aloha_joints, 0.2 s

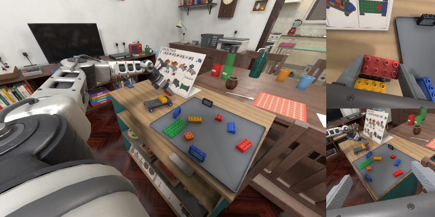R joints 66 67 -16 135 -73 66 13, 340 -134 381, 51 77 -38, 85 -53 4, 110. L joints 96 71 -107 67 -65 44 -30, 575 505 93, 62 -17 -77, -27 -96 0, 62. Torso joints 320. Base. Head 46 36. Camera 101 63 429, 56 58 -59, 72 -70 0
[1.671, 1.237, -1.865, 1.164, -1.127, 0.768, -0.524, 0.57, 1.150, 1.174, -0.277, 2.364, -1.280, 1.149, 0.223, 1.00, 0.320, 0.000, 0.000, 0.000, 0.802, 0.629]

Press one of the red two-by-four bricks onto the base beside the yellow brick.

[1.636, 1.238, -1.850, 1.131, -1.087, 0.761, -0.588, 0.47, 1.149, 1.175, -0.277, 2.363, -1.280, 1.149, 0.223, 1.00, 0.320, 0.000, 0.000, 0.000, 0.802, 0.628]
